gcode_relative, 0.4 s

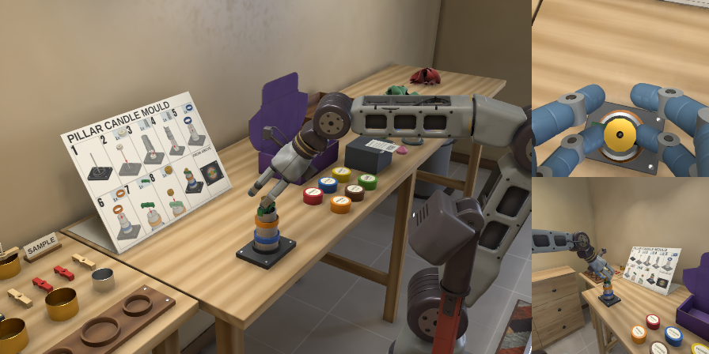R 665 129 151, 58 16 -80, 25 -97 -1, 18, tips 18 -18 144, 18 15 144, -18 18 146, -18 -19 146. Base. Camera 55 976 695, 52 -74 -43, -82 -58 0

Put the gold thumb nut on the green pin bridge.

G91 G1 X0.0 Y0.0 Z0.0 A0.0 B0.0 C0.0 S0.0
M100 (thumb) 0.0 24.2 -10.1
M100 (index) 0.0 -31.7 -15.3
M100 (middle) 0.0 -33.1 -19.0
M100 (ring) 0.0 33.1 -19.0
